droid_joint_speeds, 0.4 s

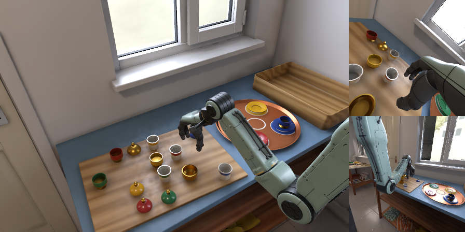R joints -8 5 118 -5 -87 6, 581 69 855, 0 -1 -100, 100 1 0, 69, tips 19 13 149, 31 100 151, 8 100 150, -13 48 80. Torso joints 616. Base. Camera -27 502 1543, 69 -41 -60, -54 -84 -4

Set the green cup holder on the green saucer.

[-0.43, 0.21, -0.26, -0.06, 0.05, 0.08, 0.40, 0.000, 0.000, 0.000, 0.000, 0.000, 0.000, 0.000, 0.000, 0.000, 0.000, 0.000, 0.000, 0.000, 0.000, 0.000, 0.000]
